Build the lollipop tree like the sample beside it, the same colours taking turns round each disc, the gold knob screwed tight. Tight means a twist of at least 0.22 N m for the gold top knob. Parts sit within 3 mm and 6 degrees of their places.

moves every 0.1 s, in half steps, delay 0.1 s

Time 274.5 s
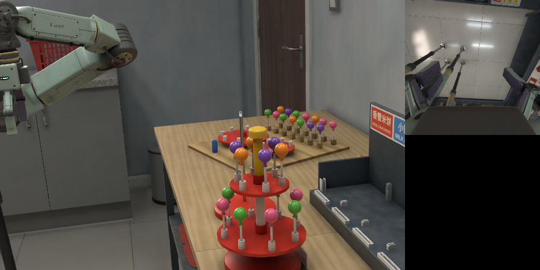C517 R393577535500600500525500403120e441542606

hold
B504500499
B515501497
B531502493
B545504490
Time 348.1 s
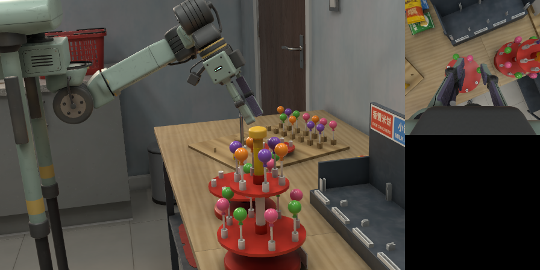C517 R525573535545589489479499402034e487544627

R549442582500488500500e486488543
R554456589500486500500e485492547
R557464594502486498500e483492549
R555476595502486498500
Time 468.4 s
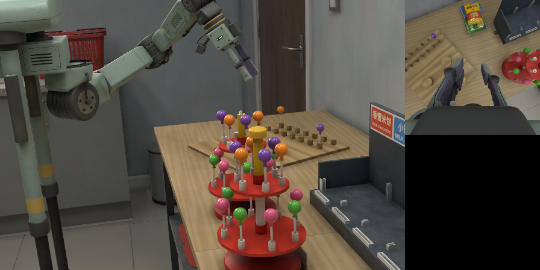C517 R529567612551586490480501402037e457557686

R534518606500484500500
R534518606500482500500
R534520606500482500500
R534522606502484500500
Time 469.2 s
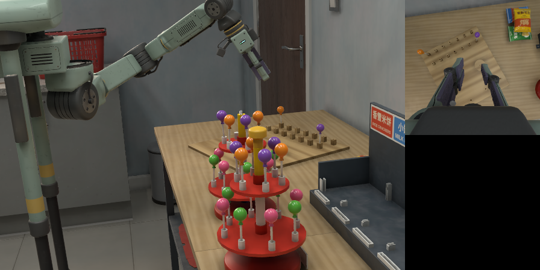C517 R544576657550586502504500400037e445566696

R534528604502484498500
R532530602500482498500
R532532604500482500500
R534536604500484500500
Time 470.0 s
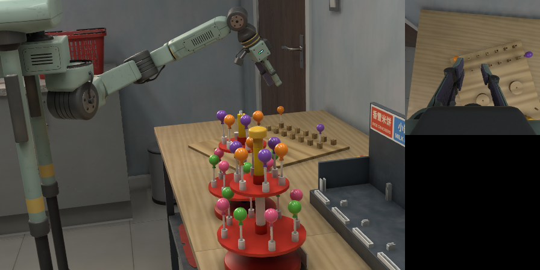C517 R558590701548587513527500404037e445572697

R522564563500490498500
R514564540502492500500
R508554515502496500500
R502534500
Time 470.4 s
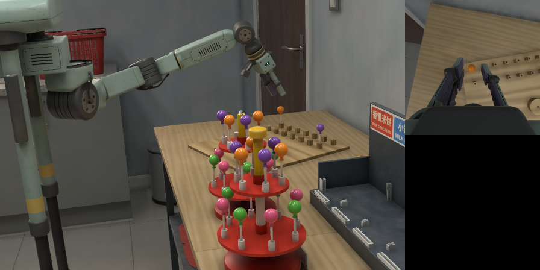C517 R562603715547587517535500406037e448577696

R500516498
hold
hold
R502512500
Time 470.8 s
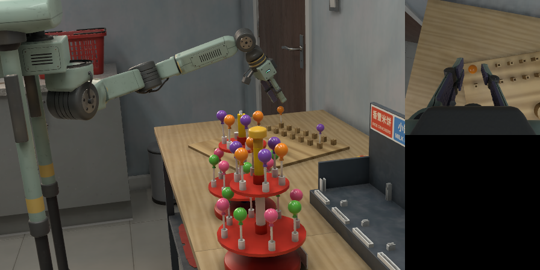C517 R562607715547587518535500406037e447580696

R504526499
R504538499
R502540500
R500536500
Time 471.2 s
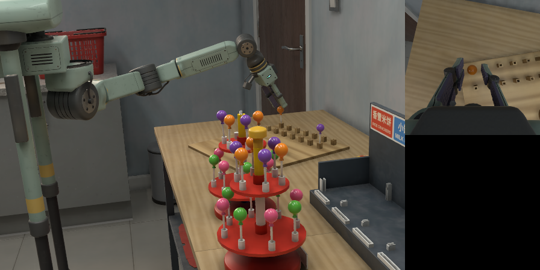C517 R563613715547587517535500406037e447582696

R500528500
R500516500
hold
hold
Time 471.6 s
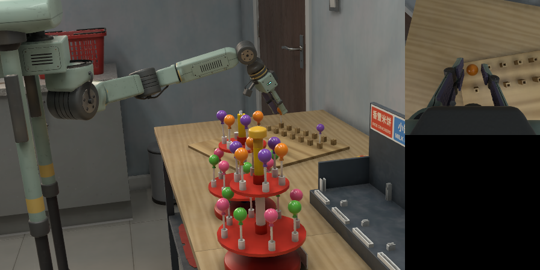C517 R563618715547587518535500406037e446585696

hold
R500500500500500500481
hold
hold
hold
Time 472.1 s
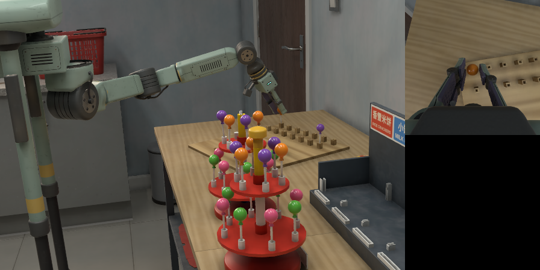C517 R563618715547586518535500406026e446585696

hold
hold
R500488498500500500495
R500468500
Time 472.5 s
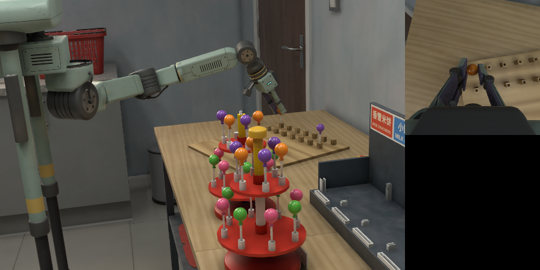C517 R563618715547586518535500406022e446585696

R499446494
R495434483e506472497
R490430461500502500500
R482430436
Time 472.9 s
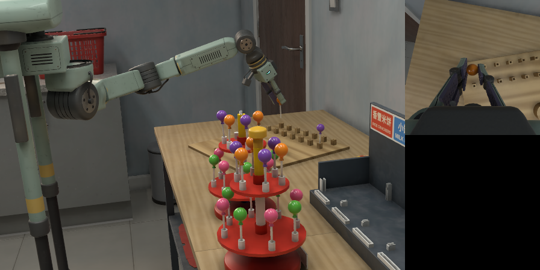C517 R562607713547586517535500406022e447580696

R475436419500502500500
R474442409500504502500
R473448405498504502500
R473454403498504502500
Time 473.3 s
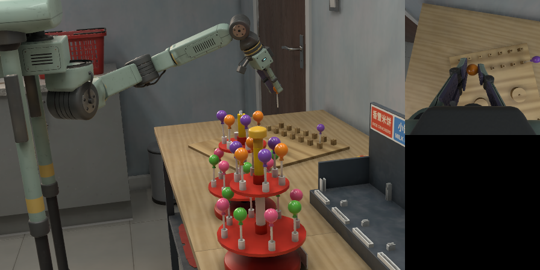C517 R557593696548586517533501406022e445574697

R471456401498504500500e504482497
R470458399498506500500e509484495
R470462397e515478490
R472462397500504502500e516474487
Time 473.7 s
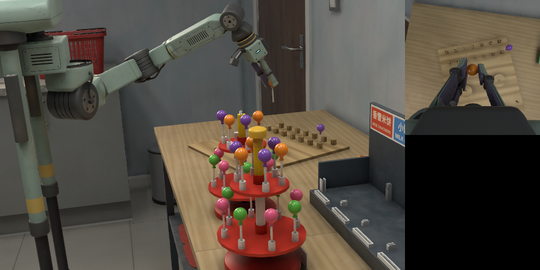C517 R551584675548586515530500405022e445570697

R472464397500504500500
R470466397498504500500
R470466395498504500500
R472468397500504502500
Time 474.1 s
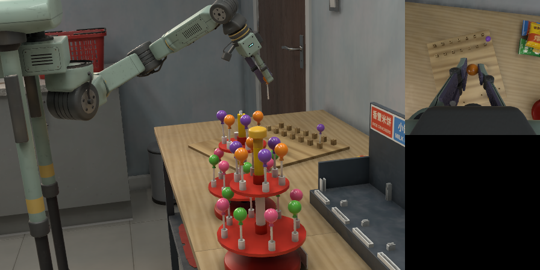C517 R545577653549586514528500404022e449564694

R472470397500506502500e520444473
R470470395e518438469
R468470398498504500500e525452466
R470472395498504500500
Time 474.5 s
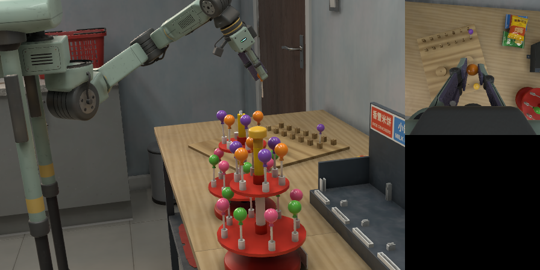C517 R538570632549586513525500403022e453553688

R472476397498504500500
R470476395500504500500
R469476393500506500500
R469478393
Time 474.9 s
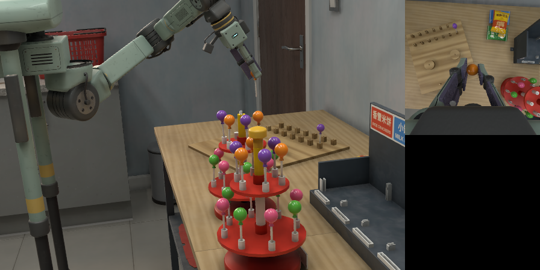C517 R532565610549586511522500403022e461545679

R470480395500504500500e543474435
R470482395500504500500e548486432
R470486395498504500500e543484427
R472488395498504500500
